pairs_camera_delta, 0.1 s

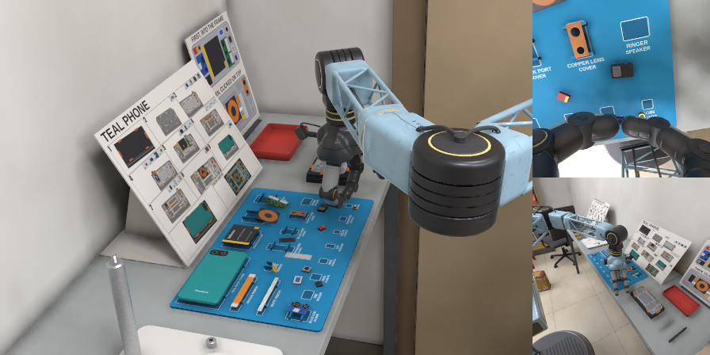R 159 46 1459, 8 88 46, 54 -43 73, 2, tips 0 -15 158, 30 121 160, 0 11 160, -30 121 160. Camera 759, -7 -88 -46

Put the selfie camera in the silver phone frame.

position x=+7 y=-39 z=+31 rotation rx=+0.8 ry=-1.1 rz=-3.0 grip=-2 thumb thumb_x=+0 thumb_y=+1 thumb_z=-1 index index_x=+0 index_y=+0 index_z=+0 middle middle_x=+0 middle_y=-2 middle_z=-1 ring ring_x=+0 ring_y=+0 ring_z=+0
